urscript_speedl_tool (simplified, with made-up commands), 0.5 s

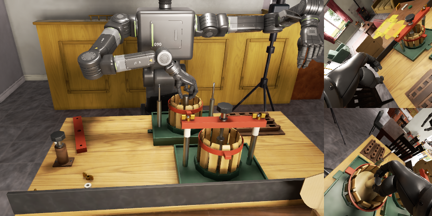R 113 493 1061, 1 100 1, 100 -1 6, 22, tips 14 27 124, 23 64 126, 6 65 125, -10 43 56, -22 42 51. L 548 304 963, 0 100 0, 19 0 98, 19, tips 15 -29 125, 24 -64 126, 7 -64 126, -10 -40 66, -21 -39 60. Base. Camera 674, 0 46 89, 100 0 0

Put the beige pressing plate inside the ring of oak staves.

right: speedl(in_tool([0.001, 0.000, 0.065, 0.00, 0.00, 0.00]), a=5)
right: rq_move(236)
right: set_thumb([0.000, 0.000, 0.000])
right: set_index([0.000, 0.000, 0.000])
right: set_middle([0.000, 0.000, 0.000])
right: set_ring([0.000, 0.000, 0.000])
right: set_little([0.000, 0.000, 0.000])
left: speedl(in_tool([0.001, 0.001, 0.000, 0.00, 0.00, 0.00]), a=5)
left: rq_move(203)
left: set_thumb([0.000, 0.000, 0.000])
left: set_index([0.000, 0.000, 0.000])
left: set_middle([0.000, 0.000, 0.000])
left: set_ring([0.000, 0.000, 0.000])
left: set_little([0.000, 0.000, 0.000])
set_base([0.000, 0.000, 0.000])
